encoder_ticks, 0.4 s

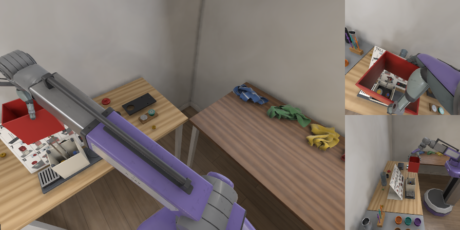R joints -26 112 149 -2 -76 33, 669 333 449, -9 29 -95, 100 0 -10, 93, tips 13 -20 117, 21 111 114, 4 109 121, -12 116 112, -29 115 87. Torso joints 717. Base. Camera 22 130 894, 55 -36 -75, -55 -84 0
1749,3317,149,2029,1178,2418,93,13,-20,117,21,111,114,4,109,121,-12,116,112,-29,115,87,717,0,0,2048

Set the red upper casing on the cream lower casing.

1745,3295,152,2063,1201,2375,93,13,7,124,21,94,119,4,96,123,-12,115,113,-29,114,89,717,0,0,2048
